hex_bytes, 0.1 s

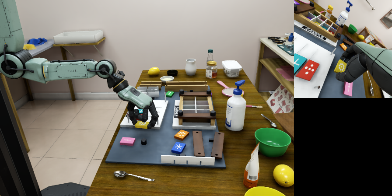R -51 511 854, 0 100 0, 94 0 -34, 50, tips 20 20 149, 31 89 150, 8 89 150, -13 49 74. Base. Camera 577, -3 43 90, 100 7 0

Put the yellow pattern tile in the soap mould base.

8487EC77C7FB8027E6B2380080080080080080080080080080080D7F0800800800
